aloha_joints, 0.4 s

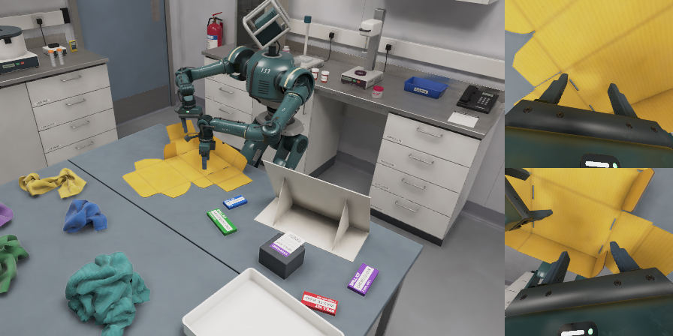R joints 73 32 -74 100 83 -91 32, 450 -85 136, -4 16 -99, 54 -83 -16, 75. L joints 65 23 -77 84 68 -90 16, 491 80 47, 0 -1 -100, -68 -73 1, 75. Torso joints 400. Base. Camera 1399 1440 1028, -56 -64 -53, -77 64 4
[1.143, 0.397, -1.339, 1.475, 1.179, -1.573, 0.280, 0.68, 1.274, 0.563, -1.294, 1.739, 1.450, -1.591, 0.562, 0.68, 0.400, 0.000, 0.000, 0.000]

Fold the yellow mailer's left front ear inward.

[1.212, 0.518, -1.271, 1.715, 1.284, -1.702, 0.445, 0.68, 1.241, 0.513, -1.372, 1.699, 1.373, -1.566, 0.287, 0.68, 0.402, 0.000, 0.000, 0.000]
